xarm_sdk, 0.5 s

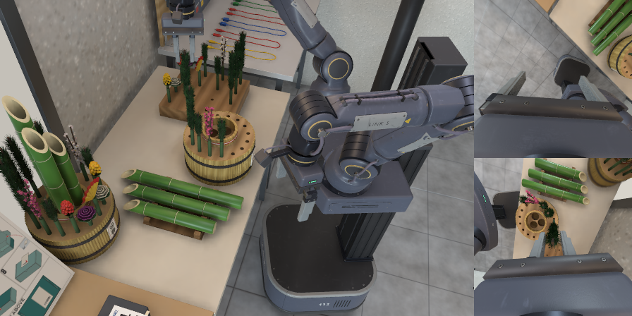R 539 -79 447, 0 17 -98, 100 0 0, 29. L 296 404 432, 3 1 -100, 26 -97 0, 110. Base. Camera 465 936 1142, -6 -67 -74, -100 5 3
right.set_servo_cartesian([538.5, -79.4, 447.4, -180.0, -9.9, 89.9])
right.set_gripper_position(228)
left.set_servo_cartesian([295.7, 403.8, 432.5, -180.0, -1.9, 14.9])
left.set_gripper_position(850)
base.move(0.0, 0.0, 0.0)

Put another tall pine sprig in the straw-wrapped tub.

right.set_servo_cartesian([537.8, -78.1, 387.2, -180.0, -10.0, 89.9])
right.set_gripper_position(207)
left.set_servo_cartesian([295.8, 403.8, 432.5, -180.0, -1.9, 14.9])
base.move(0.1, 0.0, 0.0)
